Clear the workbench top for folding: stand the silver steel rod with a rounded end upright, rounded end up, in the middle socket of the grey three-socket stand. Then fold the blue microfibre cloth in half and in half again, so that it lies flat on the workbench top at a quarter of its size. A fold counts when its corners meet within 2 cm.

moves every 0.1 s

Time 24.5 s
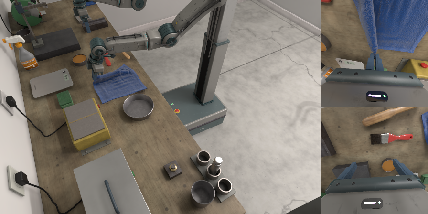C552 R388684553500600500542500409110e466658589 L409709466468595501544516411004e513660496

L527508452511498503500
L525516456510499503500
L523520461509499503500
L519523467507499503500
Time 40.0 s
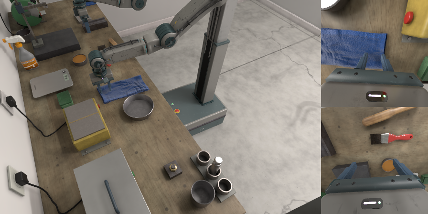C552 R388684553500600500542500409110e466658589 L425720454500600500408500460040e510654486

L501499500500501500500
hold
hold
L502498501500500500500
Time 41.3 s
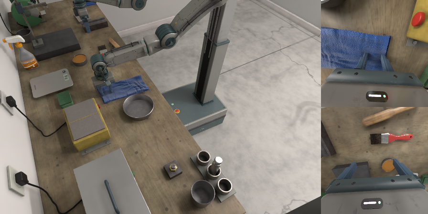C552 R388684553500600500542500409110e466658589 L426725454500600500410500457040e510654486

L503503501
L505502502500500500490
L506501503
L507501503
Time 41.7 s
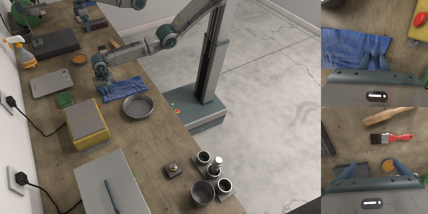C552 R388684553500600500542500409110e466658589 L426725454499600500410499456030e511655486

L507501503500500500490
L507502503500500499490
L507502503500500499490
L508502504500500499490
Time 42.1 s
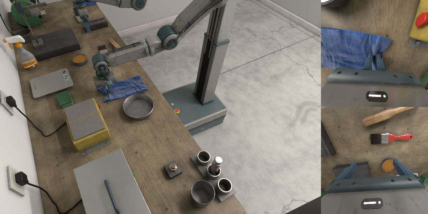C552 R388684553500600500542500409110e466658589 L428725454500600500410500456011e512657487

L508502504500500500495
L508502504500500500495
hold
hold
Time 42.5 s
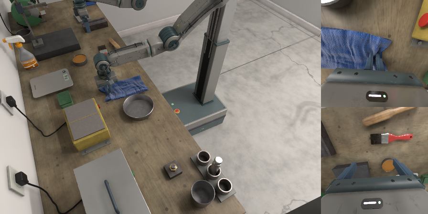C552 R388684553500600500542500409110e466658589 L429725455499600500410499456008e514659488

hold
hold
L504498502500500500500
L506493503500500501500
L511483504499501504500
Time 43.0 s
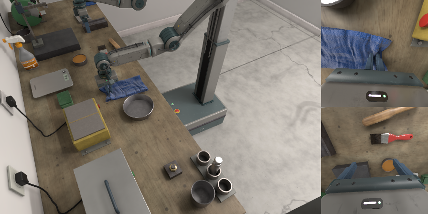C552 R388684553500600500542500409110e466658589 L430724455499600499410499456007e515661488

L516473506498501507500
L523464510497502511500
L530460513496502515500
L539463517494502518500
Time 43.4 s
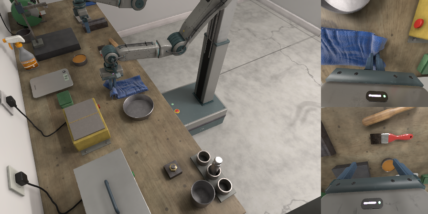C552 R388684553500600500542500409110e466658589 L436715458487599497410487458007e525671493

L546470519493503521500
L550484521493503522500
L552496522493503523500
L550508521493503522500
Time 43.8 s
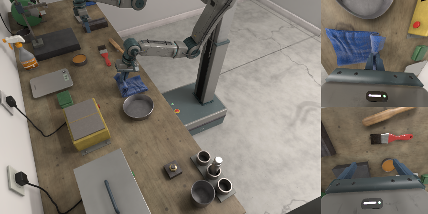C552 R388684553500600500542500409110e466658589 L451710464465593490415464462007e546685504

L547515520494503520500
L541519517495502517500
L534521514496502514500
L525519511497501510500
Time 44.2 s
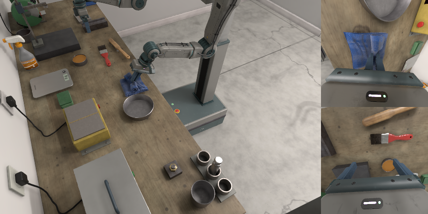C552 R388684553500600500542500409110e466658589 L463716469448585487422447467007e569692513

L517515507498501507500
L510509504
hold
hold
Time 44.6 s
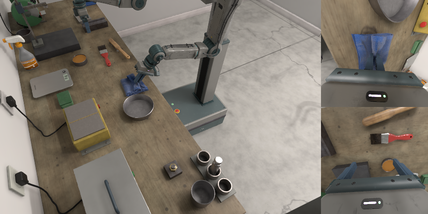C552 R388684553500600500542500409110e466658589 L466719470445582486424444468007e577693515

hold
hold
L501498501499500500510
L501498501499500500527
L501497501
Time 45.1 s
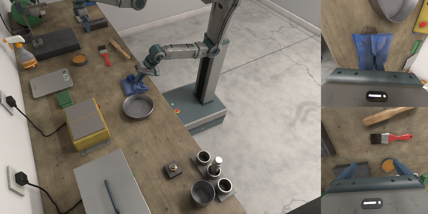C552 R388684553500600500542500409110e466658589 L466719470445582486424443468007e577693516

hold
L502497501
L503497501
L504494501
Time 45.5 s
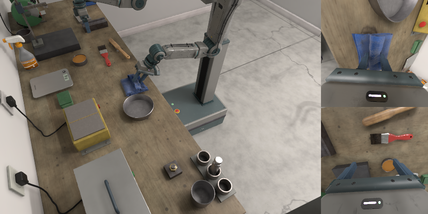C552 R388684553500600500542500409110e466658589 L466719470445582486424443468034e577693516

L505489501501500499512
L506483501502500493500
L505480500504499485519
L500482498507499476500
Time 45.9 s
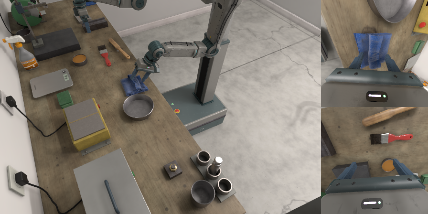C552 R388684553500600500542500409110e466658589 L468714470452587487420450467065e575693515

L496486497509498469517
L492491496510498465500
L492493496509498465506
L493493497508499471500
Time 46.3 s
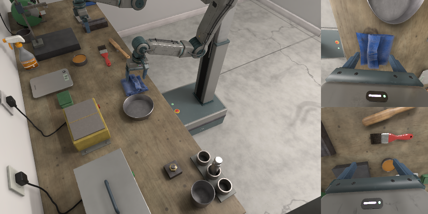C552 R387684553500600500542500409110e466658589 L465712469485599496409485462088e554688508

L496493498506499479500
L499495499504499488500
hold
hold
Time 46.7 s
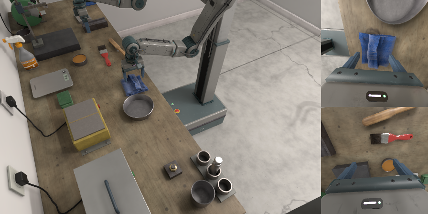C552 R388684553500600500542500409110e466658589 L465711469499600500408499461088e544684504

L501498500500500499500
hold
hold
L501505500
